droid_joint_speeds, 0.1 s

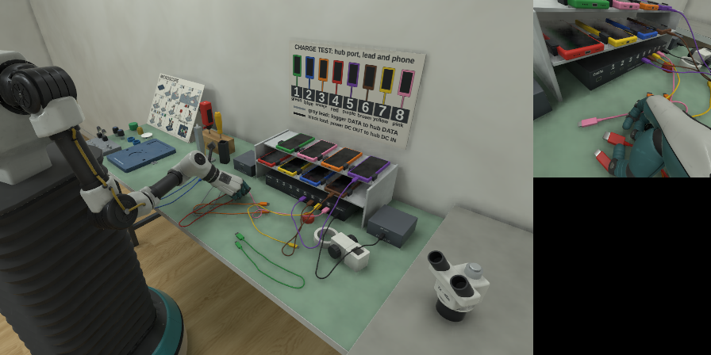R joints -4 15 94 -24 -65 103, 429 -414 758, 43 4 -90, 11 -99 0, 13, tips 17 27 106, 17 67 108, 6 44 74, -10 41 65, -21 39 59. Torso joints 359. Base. Camera -433 -944 1442, 77 36 -52, 41 -91 -4

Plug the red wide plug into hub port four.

[0.00, 0.09, -0.02, 0.20, 0.01, 0.00, 0.86, 0.000, 0.000, 0.000, 0.000, 0.000, 0.000, 0.000, 0.000, 0.000, 0.000, 0.000, 0.000, 0.000, 0.000, 0.000, 0.000, 0.000, 0.000, 0.00]
